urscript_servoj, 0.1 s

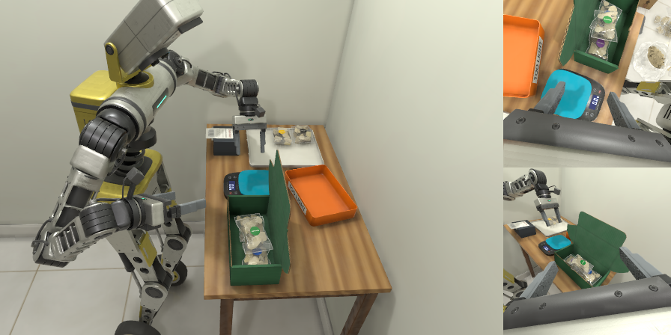R joints -23 32 64 137 -62 87 -61, 276 -295 342, 59 75 -29, 79 -46 41, 110. L joints 35 49 -35 131 -107 87 -6, 366 129 202, 18 -45 -87, -92 -39 1, 75. Torso joints 468. Base. Camera 506 -899 971, -10 77 -63, 98 18 7
servoj([-0.3955, 0.5549, 1.1119, 2.3912, -1.0847, 1.5137, -1.0731]) # right
rq_move(0) # right
servoj([0.6167, 0.8619, -0.6131, 2.2844, -1.8744, 1.5184, -0.1056]) # left
rq_move(80) # left
set_torso([0.468])
set_base([0.000, 0.000, 0.0000])

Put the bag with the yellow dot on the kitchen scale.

servoj([-0.3954, 0.5558, 1.1110, 2.3908, -1.0861, 1.5131, -1.0728]) # right
servoj([0.5400, 1.0077, -0.5292, 2.2082, -1.7566, 1.4516, -0.3147]) # left
set_base([0.000, 0.000, 0.0001])
